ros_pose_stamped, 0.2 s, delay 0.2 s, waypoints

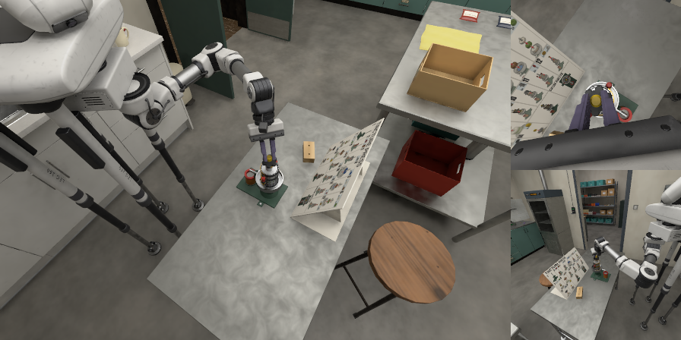R 671 -146 256, 10 -49 -87, -98 -20 0, 19. Base. Camera 646 -635 928, -3 54 -84, 100 -2 -5
pose: {position: {x: 0.6705, y: -0.1462, z: 0.2561}, orientation: {x: 0.748, y: -0.611, z: 0.201, w: 0.164}}
gripper: {position: 0.0187}
base: {forward: 0.0000, left: 0.0000, turn_left: 0.000}

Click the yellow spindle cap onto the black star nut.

pose: {position: {x: 0.6705, y: -0.1462, z: 0.2461}, orientation: {x: 0.749, y: -0.610, z: 0.198, w: 0.165}}
gripper: {position: 0.0098}
base: {forward: -0.0004, left: -0.0006, turn_left: 0.000}
